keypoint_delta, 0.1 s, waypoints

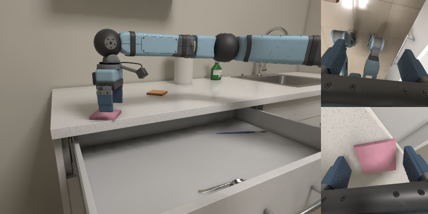R -147 156 597, 0 100 0, -7 0 -100, 94. L 238 115 145, 0 100 0, -45 0 89, 94. Camera 340, 0 27 96, 100 0 0

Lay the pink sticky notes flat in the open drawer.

R481522498499500501501501501 L500501500
